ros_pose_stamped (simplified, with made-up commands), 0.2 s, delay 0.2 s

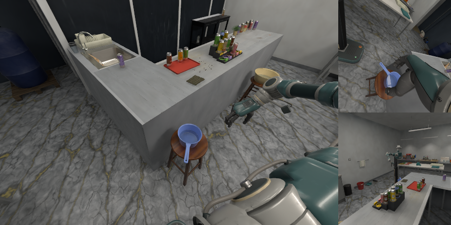R 330 -544 201, 0 -1 -100, 34 94 -1, 70, tips 15 4 124, 24 89 125, 6 89 125, -10 40 66, -21 39 59. Base. Head -28 46. Camera 121 -45 715, 61 -32 -72, -47 -88 0
pose: {position: {x: 0.3302, y: -0.5438, z: 0.2007}, orientation: {x: 0.172, y: 0.985, z: -0.005, w: 0.000}}
gripper: {position: 0.0700}
thumb: {thumb_x: 0.0152, thumb_y: 0.0044, thumb_z: 0.1244}
index: {index_x: 0.0237, index_y: 0.0893, index_z: 0.1254}
middle: {middle_x: 0.0060, middle_y: 0.0895, middle_z: 0.1250}
ring: {ring_x: -0.0101, ring_y: 0.0403, ring_z: 0.0661}
little: {little_x: -0.0210, little_y: 0.0390, little_z: 0.0591}
base: {forward: 0.0000, left: 0.0000, turn_left: 0.000}
head: {pan: -0.488, tilt: 0.803}

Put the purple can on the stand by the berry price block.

pose: {position: {x: 0.3304, y: -0.5435, z: 0.2006}, orientation: {x: 0.172, y: 0.985, z: -0.005, w: 0.000}}
gripper: {position: 0.0702}
thumb: {thumb_x: 0.0153, thumb_y: 0.0043, thumb_z: 0.1244}
index: {index_x: 0.0236, index_y: 0.0896, index_z: 0.1253}
middle: {middle_x: 0.0060, middle_y: 0.0896, middle_z: 0.1250}
ring: {ring_x: -0.0101, ring_y: 0.0400, ring_z: 0.0655}
little: {little_x: -0.0214, little_y: 0.0391, little_z: 0.0590}
base: {forward: 0.0390, left: 0.0098, turn_left: 0.001}
head: {pan: -0.491, tilt: 0.803}
